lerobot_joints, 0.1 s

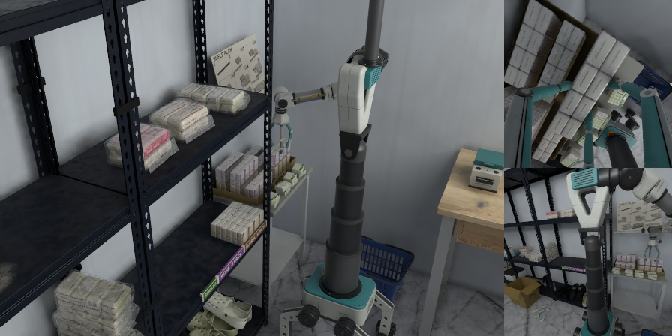R joints 27 50 -47 91 53 -80 -151, 508 -397 816, 0 0 -100, -100 -2 0, 67, tips 0 -40 201, 34 21 201, -33 21 201. Torso joints 532. Base. Camera -549 1914 2117, 41 -77 -49, -88 -47 0
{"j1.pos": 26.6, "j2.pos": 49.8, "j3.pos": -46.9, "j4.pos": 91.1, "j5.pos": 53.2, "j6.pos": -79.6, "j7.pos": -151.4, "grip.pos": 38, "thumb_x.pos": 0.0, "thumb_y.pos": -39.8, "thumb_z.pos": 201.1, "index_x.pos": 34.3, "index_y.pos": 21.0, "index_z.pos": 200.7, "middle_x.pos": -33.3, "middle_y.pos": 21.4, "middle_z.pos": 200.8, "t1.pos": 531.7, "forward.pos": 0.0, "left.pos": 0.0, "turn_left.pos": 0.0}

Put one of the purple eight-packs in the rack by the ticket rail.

{"j1.pos": 25.4, "j2.pos": 50.9, "j3.pos": -46.5, "j4.pos": 92.9, "j5.pos": 53.2, "j6.pos": -79.5, "j7.pos": -150.6, "grip.pos": 30, "thumb_x.pos": 0.0, "thumb_y.pos": -15.9, "thumb_z.pos": 196.3, "index_x.pos": 21.6, "index_y.pos": 3.5, "index_z.pos": 197.0, "middle_x.pos": -20.6, "middle_y.pos": 3.8, "middle_z.pos": 197.0, "t1.pos": 531.8, "forward.pos": 0.0, "left.pos": -0.2, "turn_left.pos": 0.0}
